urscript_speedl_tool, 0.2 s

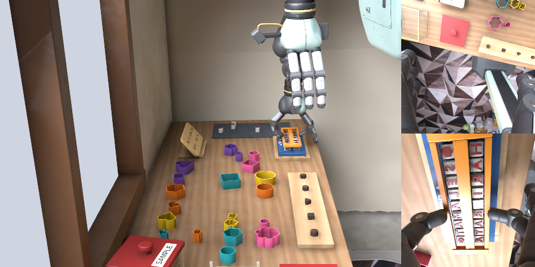R 271 676 1841, -3 100 1, 100 3 -8, 49, tips 0 -35 133, 23 78 145, 0 31 132, -23 78 145. L 182 317 1126, 0 100 0, -8 0 100, 126, tips 0 76 145, 23 -74 147, 0 -74 147, -23 -74 147. Base. Camera 726, -2 33 94, 100 5 0

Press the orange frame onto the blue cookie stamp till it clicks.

speedl(in_tool([0.004, 0.001, 0.016, 0.00, 0.00, 0.00]), a=5) # right
rq_move(187) # right
set_thumb([0.000, 0.000, 0.000]) # right
set_index([0.000, 0.000, 0.000]) # right
set_middle([0.000, 0.000, 0.000]) # right
set_ring([0.000, 0.000, 0.000]) # right
speedl(in_tool([0.000, 0.000, 0.000, 0.00, 0.00, 0.00]), a=5) # left
rq_move(0) # left
set_thumb([0.000, 0.000, 0.000]) # left
set_index([0.000, 0.000, 0.000]) # left
set_middle([0.000, 0.000, 0.000]) # left
set_ring([0.000, 0.000, 0.000]) # left
set_base([0.000, 0.000, 0.00])
